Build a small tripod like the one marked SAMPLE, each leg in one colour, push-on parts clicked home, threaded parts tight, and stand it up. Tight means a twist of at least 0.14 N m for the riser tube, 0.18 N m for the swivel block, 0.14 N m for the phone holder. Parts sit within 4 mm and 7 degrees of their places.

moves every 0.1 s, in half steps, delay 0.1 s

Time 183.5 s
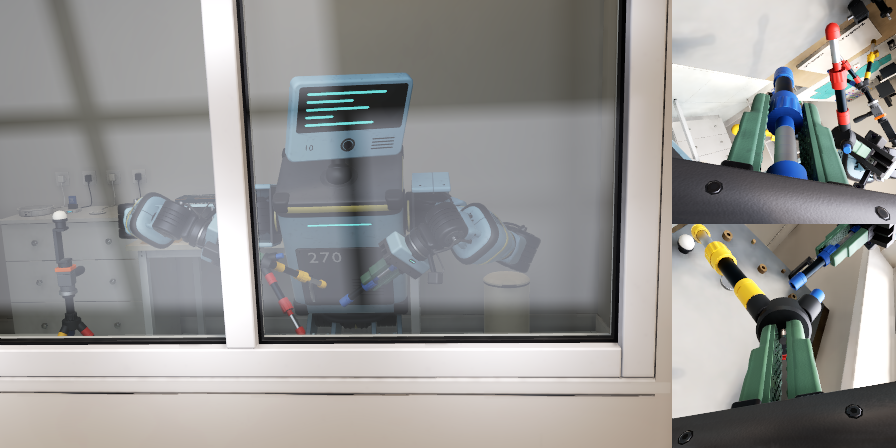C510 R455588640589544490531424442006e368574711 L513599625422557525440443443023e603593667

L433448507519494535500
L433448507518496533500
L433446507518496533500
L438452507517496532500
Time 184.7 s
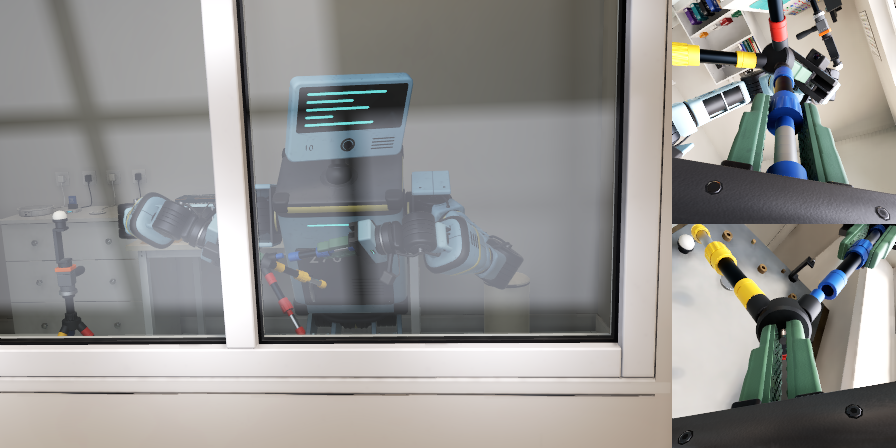C510 R455588640589544490531424442006e368574711 L490582629405518527468439428023e591601663

L479500512
L481504506
L484504504
L490502503
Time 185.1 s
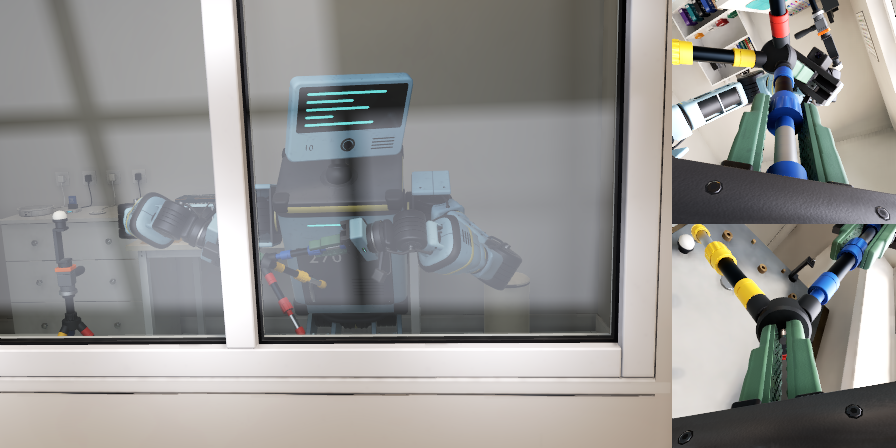C510 R455588640589544490531424442006e368574711 L486582631405518526469439428023e591601663

hold
hold
hold
L492500502e499494498
L482502505e496494497
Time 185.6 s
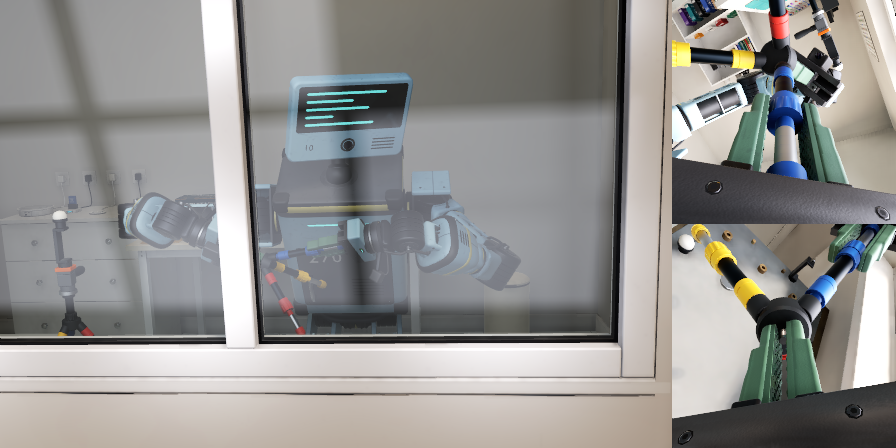C510 R455588640589544490531424442006e368574711 L485582631405518526469439427023e590602663

R506498499501500497500 L481502506
R517498498500500496500 L481504506
R525496495 L476504511
R530494497498500496500 L471504514
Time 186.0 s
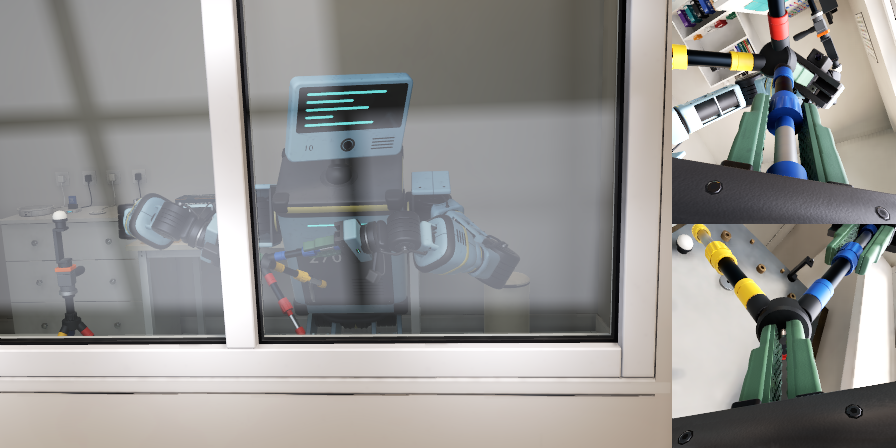C510 R455588640590543490530424442006e368574711 L483582631405518525469439427023e589601663

R530494497 L469504515
hold
R522496502 L477504513
R514498504499498498500 L488504511
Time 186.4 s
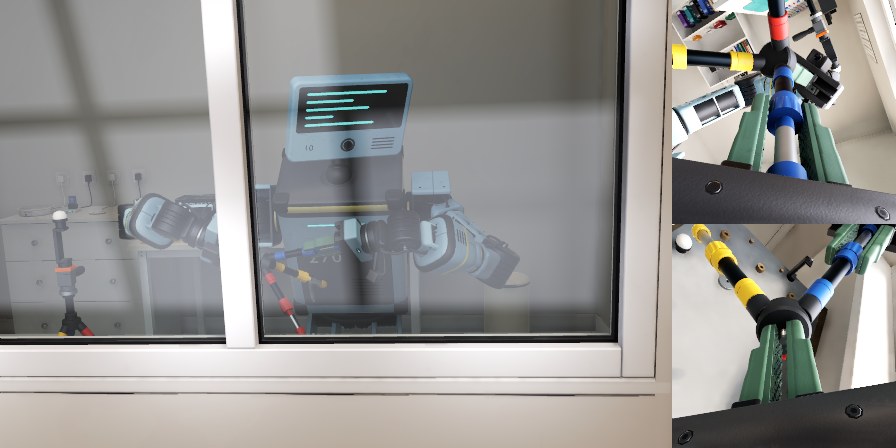C510 R455588640590543490530424442006e368574711 L483582631405519525469439427023e589601663

R505498504500498500500 L495502507
R501500502 L499500503
R499500503
L500500500
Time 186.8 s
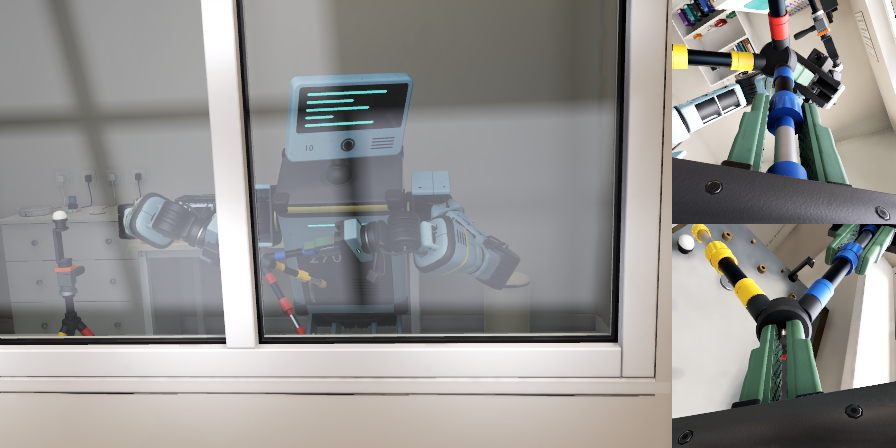C510 R455588640589544490530424442006e368574711 L483582632405518525469439427023e590601663

hold
hold
R500500500500498500500
hold
hold
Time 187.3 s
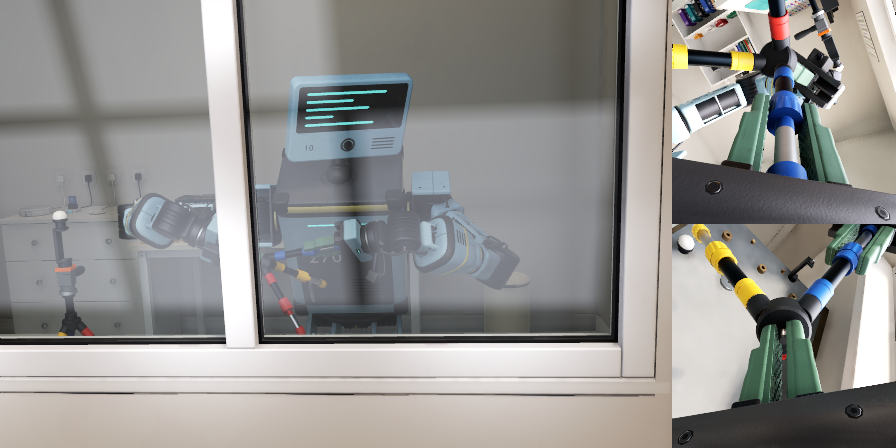C510 R455588640589544490530424442006e368574712 L483582632405518525469439427023e589601663

R503498501 L502500499500500500513
hold
hold
L498500501
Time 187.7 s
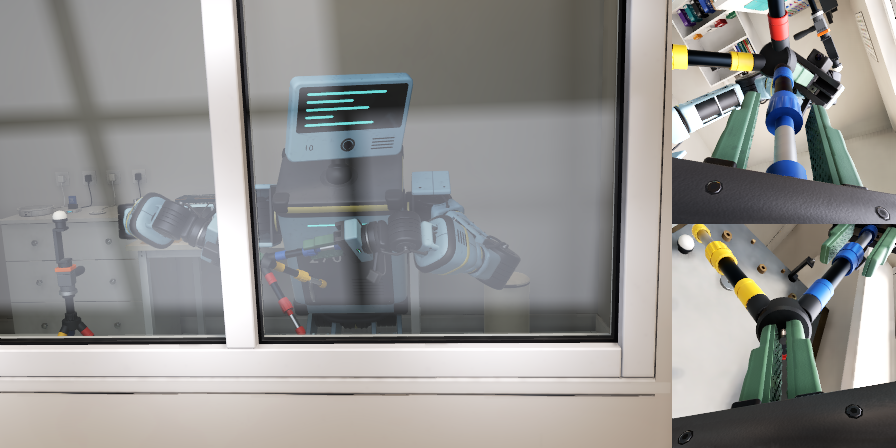C510 R455587640589544490531424442006e368574711 L484582632405518525469439427036e590601663

L504498500
L534494491
L569488480
L587484475
L587484475
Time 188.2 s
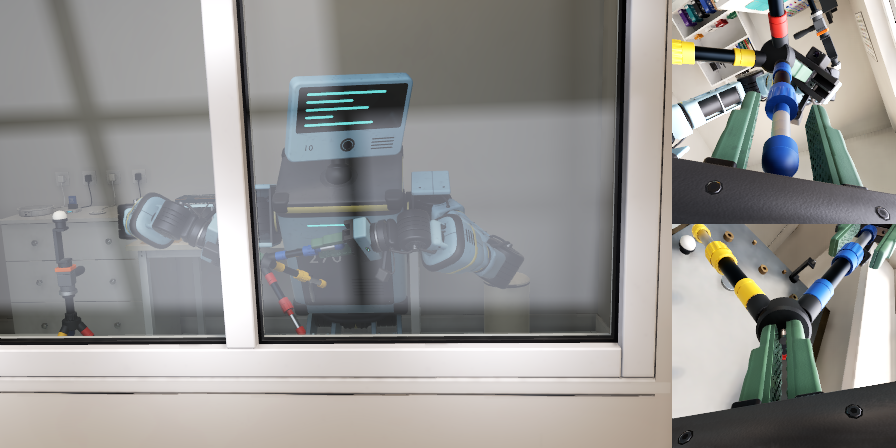C510 R455588640589544491531425442006e368574711 L491581630405518525469438427036e593601664

L585484476e539482513
R500500500493498499500 L583486477501500497500
R500500500460482502500 L571498495497500486500
R500500500425464505500 L554510516494500472500
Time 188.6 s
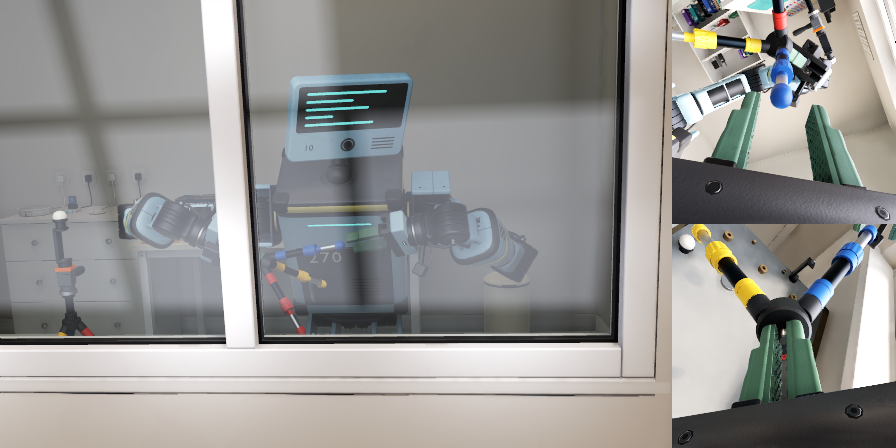C510 R455588640589544490532423444006e368574711 L509577624405519525469439427036e602598667

R498498501408454507500 L546516525490500465500
R500498500404454507500e501518497 L546516525489500463500
R500498500404454507500 L546518525490500462500
R500498500404454507500 L548516526491500464500
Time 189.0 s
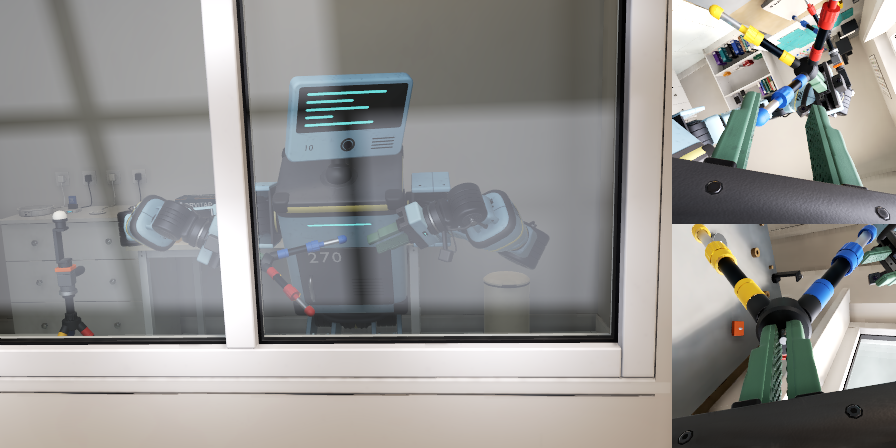C510 R455588640589544490545411510006e368578711 L520580629412542523455443431036e610591670

R500500500404452507500 L548514526491500464500
R500500500404452507500e505520493 L548514526490500465500
R499500498404454507500 L550514525490500465500
R500498500404454507500 L550514525491500464500
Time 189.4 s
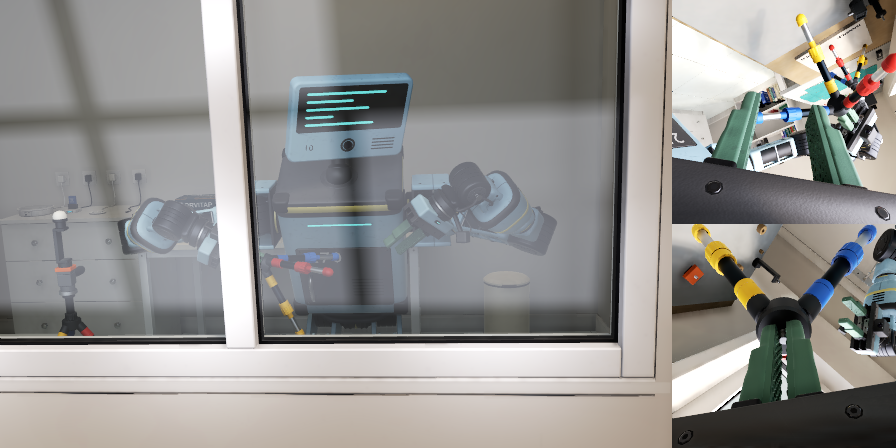C510 R455588640589544491534447578006e369583710 L530583634426565519441452435036e615584673

R501500502404452507500 L549514523490500462500
R500498500404452507500e504518495 L549512523489500463500
R499498498404452507500 L550510525490500465500
R500498500404454507500 L553510526491500464500
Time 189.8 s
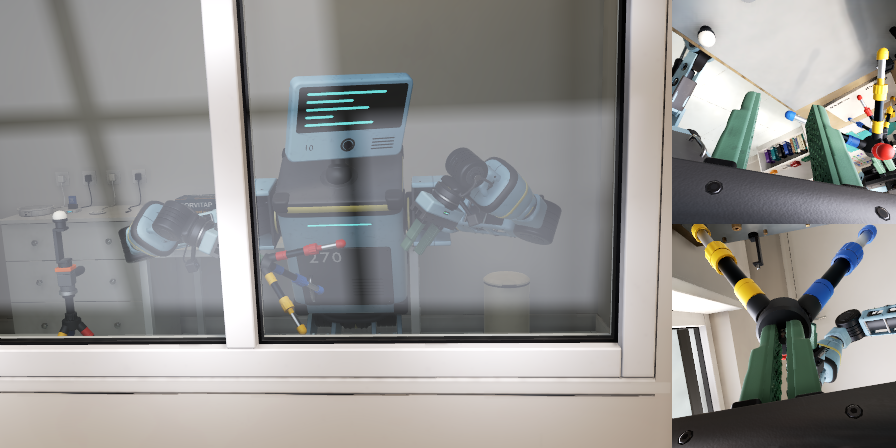C510 R455588640589544490503515599006e370588709 L541586640447584514429465438036e619578676

R500500500404454507500 L552510524491500464500e512472514
R500500500404452507500 L550510525490500465500
R500498500404452507500 L552508524490500465500e514472517
R503502501411456508500 L552508524491500464500e515470519
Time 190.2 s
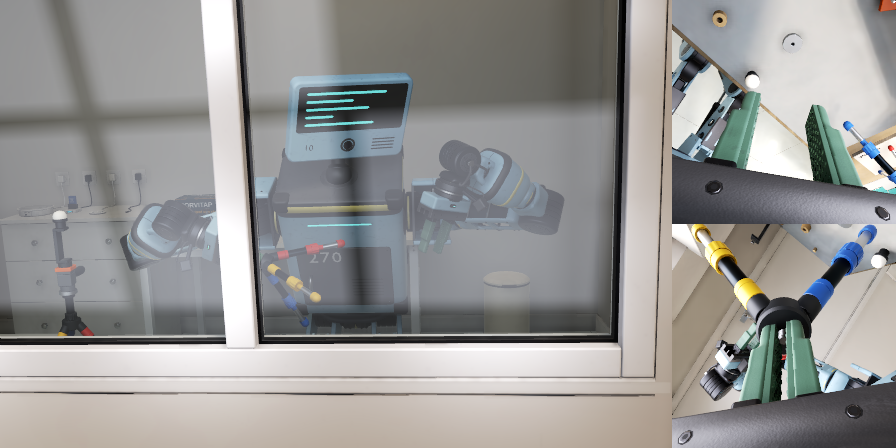C510 R455588640589544490470574560006e371593707 L552588645471595507422481440036e622573680

R516512505446470518500 L552508524491498464500e514464522
R530524509482488530500 L549506523491498466500e514470522
R535528510499498535500 L531504515493500479500e507482512
R534528511503500535500
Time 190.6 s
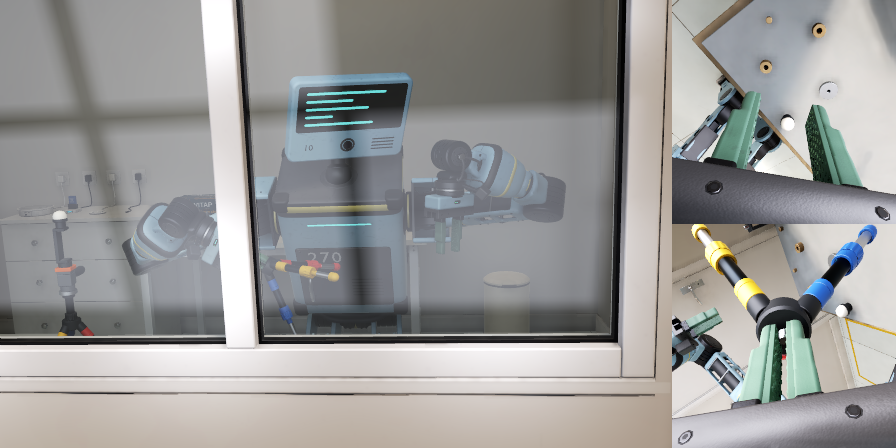C510 R458590641584553491449584517006e374593704 L563590650496600500420497440036e625567684

R533530509503502535500 L500500500502500499500
R533530509503500535500
R533528509503500535500e531464465
R532526512503500535500
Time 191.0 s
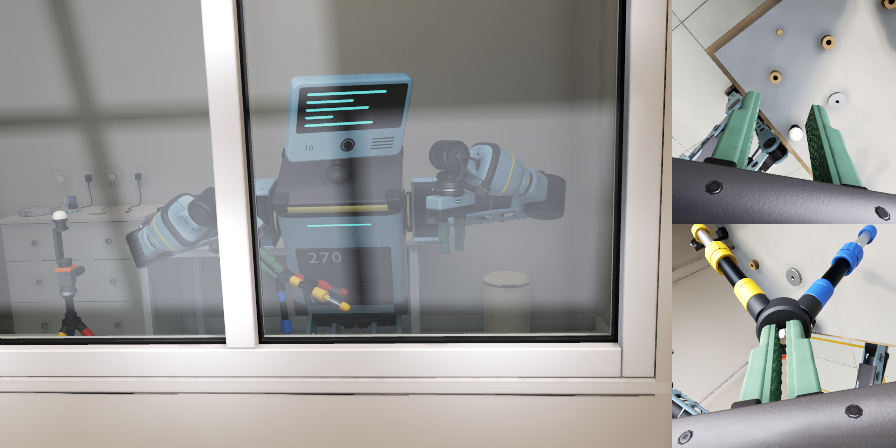C510 R466597643567574493428567519006e379587697 L564590651500600500420500440036e626566684

R532526512503500535500
R531528510503500535500
R532526508503500535500
R530524509503500535500
